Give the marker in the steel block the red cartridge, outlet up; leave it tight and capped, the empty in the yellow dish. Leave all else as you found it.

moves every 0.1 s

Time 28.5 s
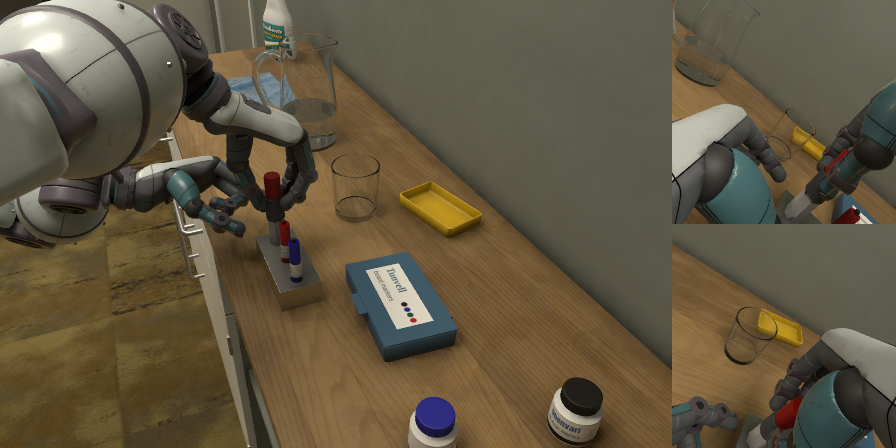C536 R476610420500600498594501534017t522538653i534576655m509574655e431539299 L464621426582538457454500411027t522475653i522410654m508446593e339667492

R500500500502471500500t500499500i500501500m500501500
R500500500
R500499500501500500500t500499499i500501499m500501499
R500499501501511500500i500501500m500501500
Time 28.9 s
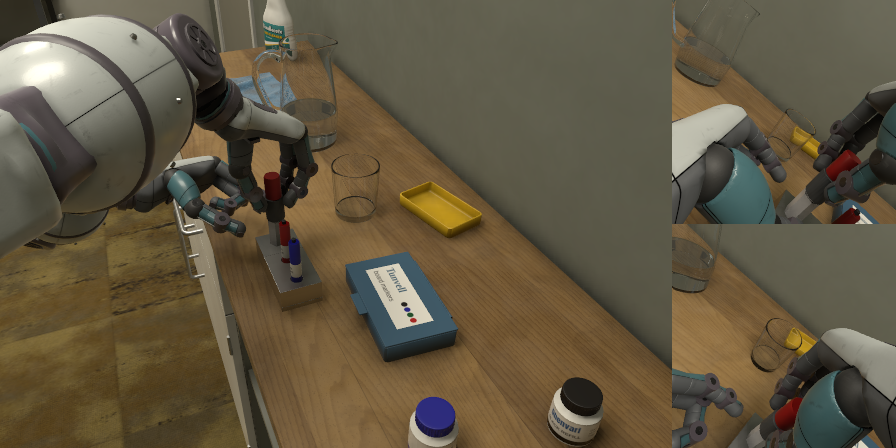C536 R476610419500600500583500555021t522536653i535578655m509576655e431543292 L464621426582538457454500411027t522475653i522410654m508446593e340667492

R499500501500522500500t500496500i500504500m500504500e500487515
R500500501500536501500t500494500i499507500m500509500
R500500501500547500500t500495501
R500500502499553500500t500499500i499503500m500504500
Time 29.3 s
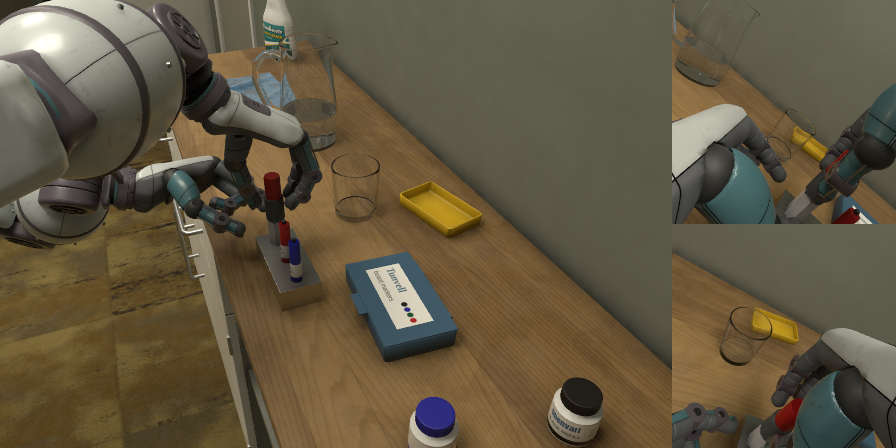C536 R476610419499600501599501511032t522531653i534584654m509583654e431538303 L464621426582538457454500411027t522475653i522410654m508446593e339666492

R500500501498556500500e502490561
R500500501498557500500t500502500i500499500
R500501501498557499500e499501560
R500501501498557500500e494495561
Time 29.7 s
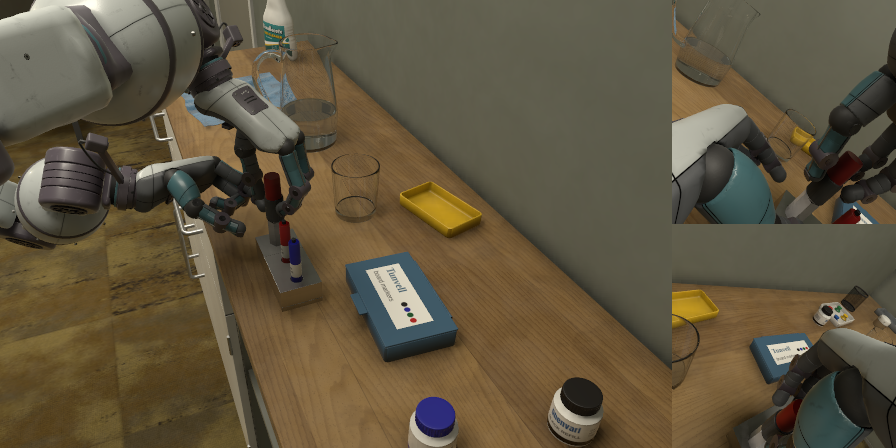C536 R476610420500600502577501436032t522532653i534584655m509584654e432536326 L464621426582538457454500411027t522475653i522410654m508446593e340667491

R500500501498557500500
R500498501498557500500
R500501500498557501500e495513545
R501502499499557501500e489497542
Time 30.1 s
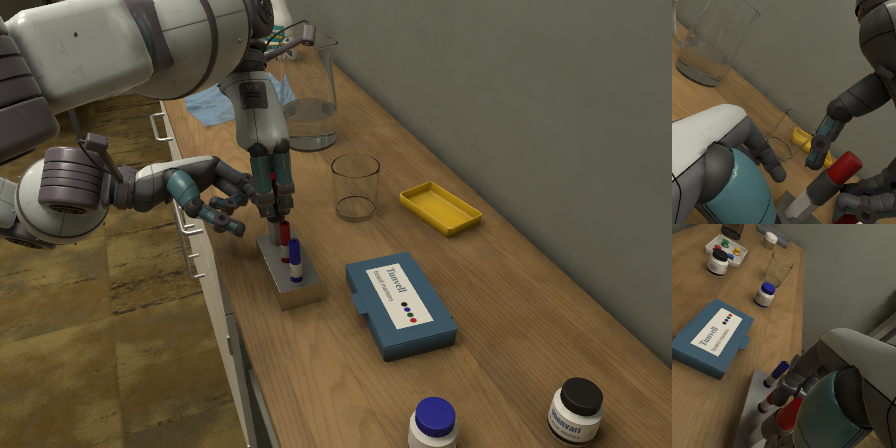C536 R476610420500600501506501400031t522532653i534584655m509584654e430539346 L464621426582538457454500411027t522475653i522410654m508446593e340667492

R501499500499557500500e487491539
R500498500499557501500e490498529
R500498501500556501500
R501499500500554501500e509523493
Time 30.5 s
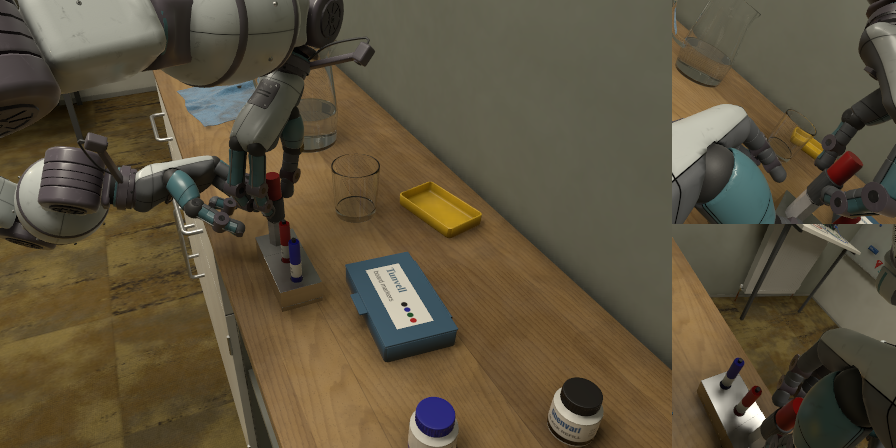C536 R476610420501600500432501427031t522532653i534584655m509584654e426539357 L464621426582538457454500411027t522475653i522410654m508446593e340667492

R501500499500553501500e516531475
R501501498501552501500
R501500498501552501500e515515454
R500498499501553501500
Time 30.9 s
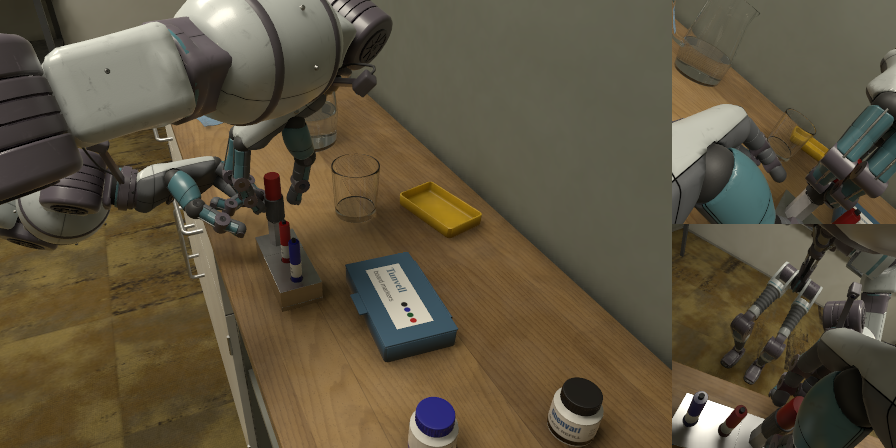C536 R476610420501600499400501493031t522532653i534584655m509584654e432547344 L464621426582538457454500411027t522475653i522410654m508446593e340667492

R500499499501554501500e510504437
R500499499501555500500t499504500i500496500m500496500
R500499499502556500500t499505500i500495500m500495500
R499498499503550500500m500495500
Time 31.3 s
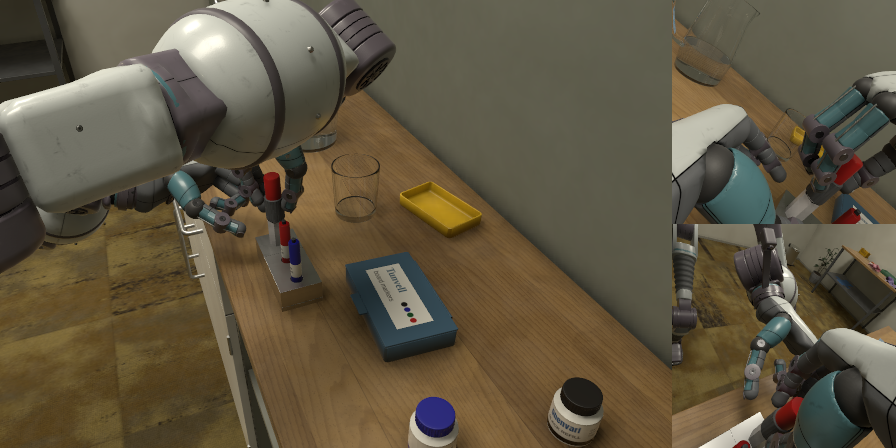C536 R476610420501600498425502566026t521535653i534581655m509581655e434545319 L464621426582538457454500411027t522475653i522410654m508446593e339667492

R499498499503540501500t500505500i500495500m500495500
R499499500502525501500t500504500i500495500m500495500
R500500500502511500500t501500500i500495500m500498500
Rt501505498i499499499m500498498
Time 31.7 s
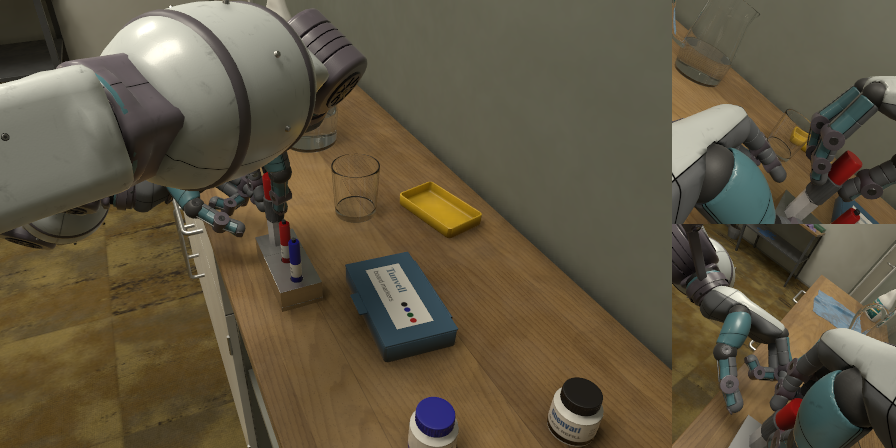C536 R476610420500600499455501590020t520536654i534576655m509577655e432539306 L464621426582538457454500411027t522475653i522410654m508446593e339667492

R501501500t502512497i499497499m500496498
Rt502516495i499496498m500494497
Rt502512497m500495498
R500500500500497500500m500494498
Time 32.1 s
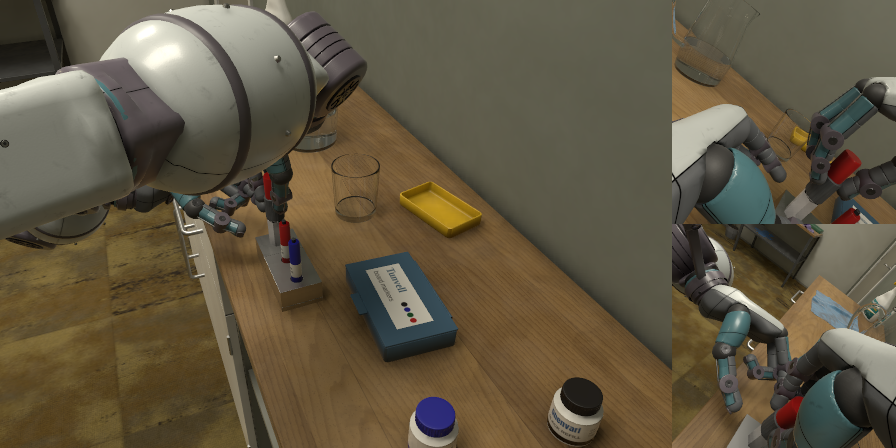C536 R476610420500600500456500590018t521539653i534577654m509577654e432540306 L464621426582538457454500411027t522475653i522410654m508446593e340667492

R500500500500485500500i499494498e503505515
R500500500500471500500t501511497
R500501501499455500500t501512497
R501502501499444500500t501514496i499493498m499493498
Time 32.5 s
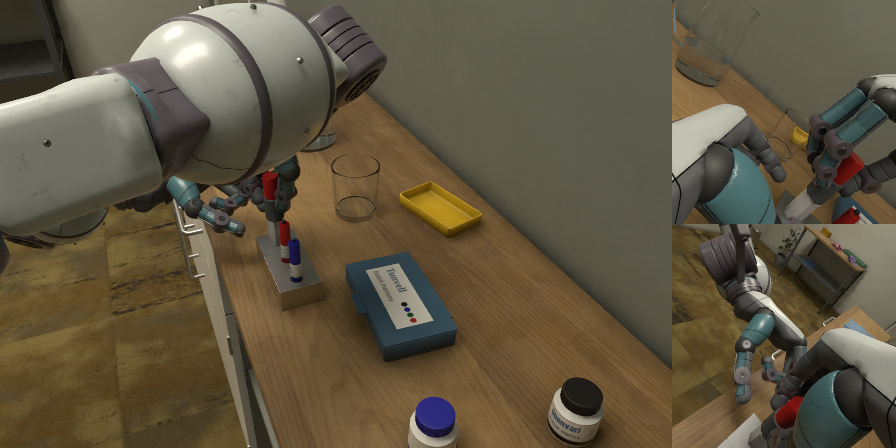C536 R476610419500600501425500566018t522539653i534577654m509576654e434545316 L464621426582538457454500411027t522475653i522410654m508446593e339666492

R501502502499439500500t501516496i499492498
R500501502499441500500
R499500502498448499500m500493497
R499500501498454499500e490494548
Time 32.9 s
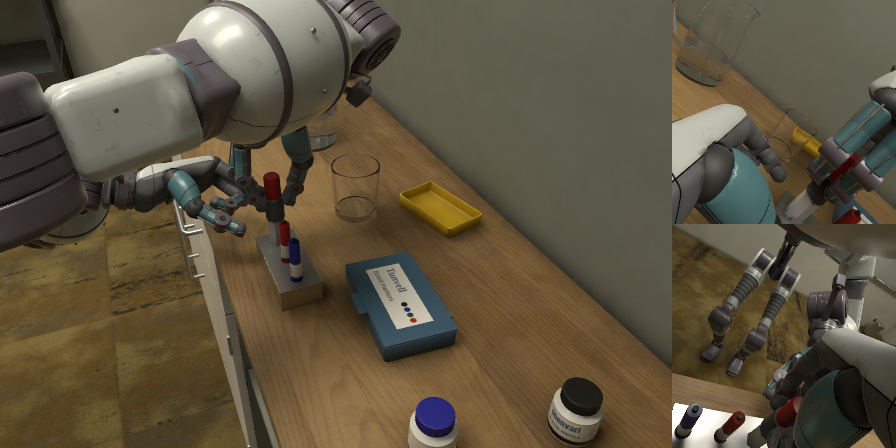C536 R476610420500600502400500491017t522540653i534577655m508576654e433551343 L464621426582538457454500411027t522475653i522410654m508446593e340666491

R499501500498457499500e485474543
R500501500498455499500e480463537
R500500500498453499500e482467528
R500501500499448499500e490478510
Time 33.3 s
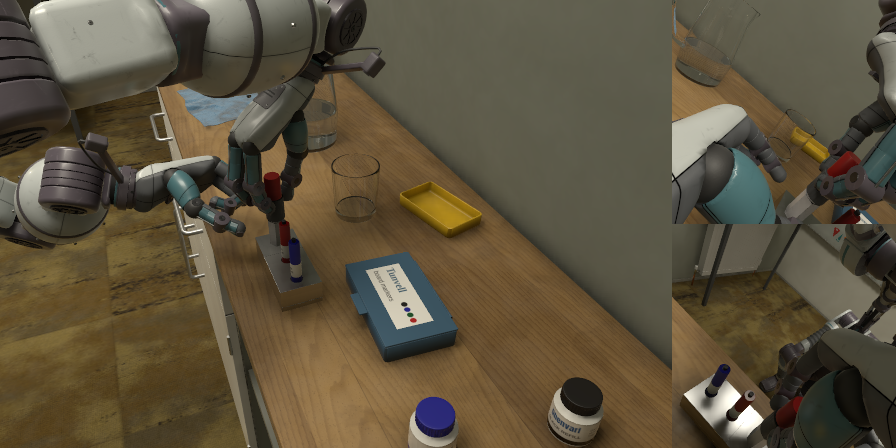C536 R476610420499600501426500433017t522539653i534577654m509576654e427540357 L464621426582538457454500411027t522475653i522410654m508446593e339667492

R500501499499443499500e500490489
R500501499500439499500e509500474
R500501500500439499500e513509461
R500500500500439499500e511503457
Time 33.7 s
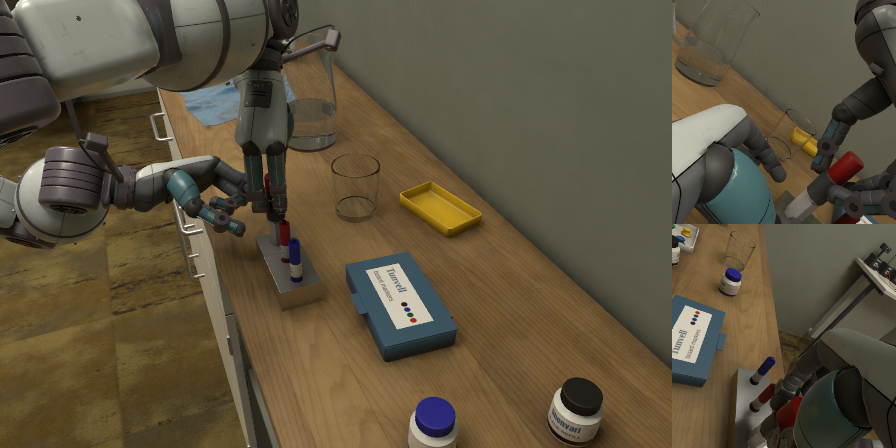C536 R476610420499600500501500400017t522539653i534577654m509576654e429539348 L464621426582538457454500411027t522475653i522410654m508446593e339666492

R500500500500439499500
R500500500501438499500
R500500499501438499500
R500500499501438500500e503499437
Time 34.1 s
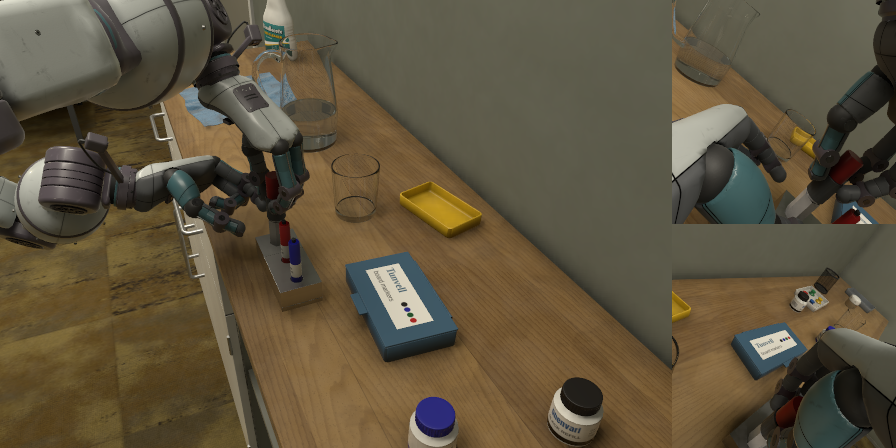C536 R476610420500600499578500437017t522539653i534577654m509576654e431534328 L464621426582538457454500411027t522475653i522410654m508446593e339667492

R500500499501438500500
R500501499502440500500
R500500499502444500500e497512439
R500500499502449500500t500515496m500494498
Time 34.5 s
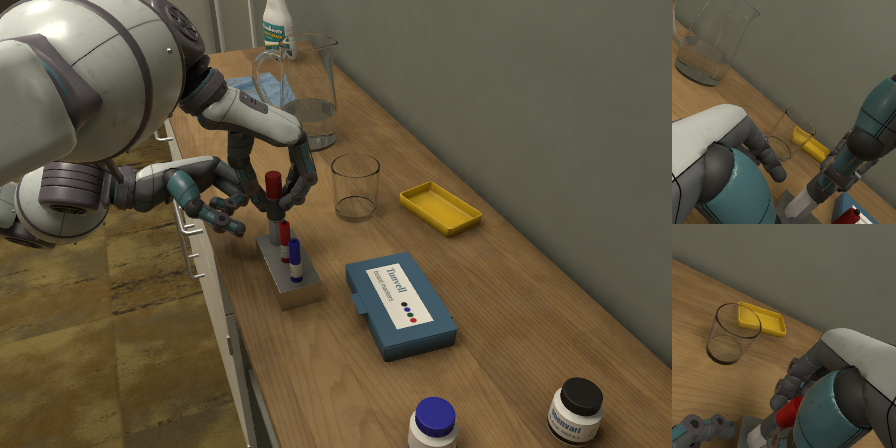C536 R476610420500600498599500517017t522539653i534577655m509576654e431537303 L464621426582538457454500411027t522475653i522410654m508446593e339667492

R500500500502459500500
R500498500502471501500
R500495500502485501500
R500491500
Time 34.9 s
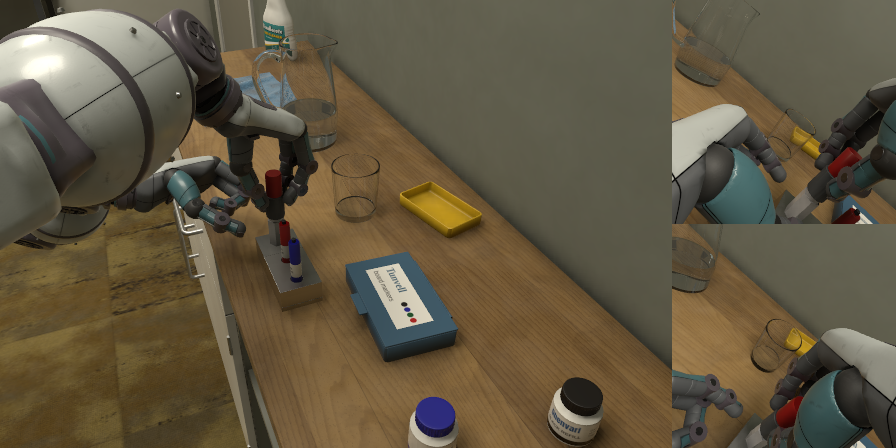C536 R476609419500600499582500557017t521539653i534577655m509576654e431542292 L464621426582538457454500411027t522475653i522410654m508446593e340667492

R499488501
R500488501
R500490500
R500494500
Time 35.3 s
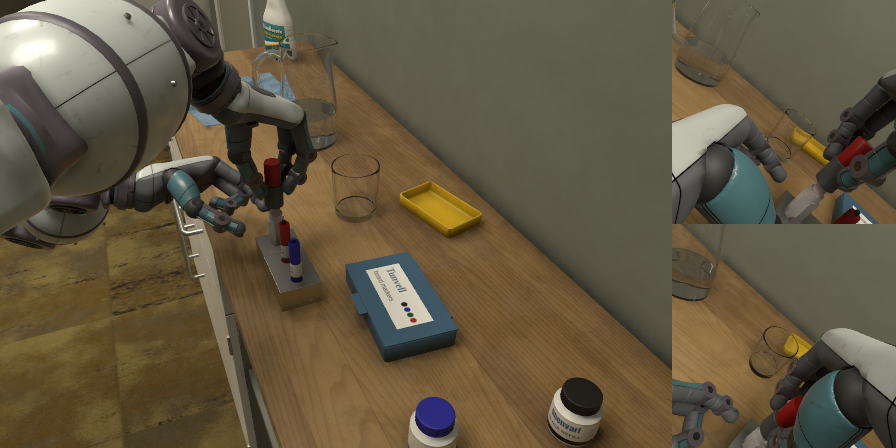C536 R476604420500600500582500558017t521539653i534577655m509576654e430541292 L464621426582538457454500411027t522475653i522410654m508446593e340667492

R500497500
hold
hold
R501493500500502500500 L503501499t500498500i500499501
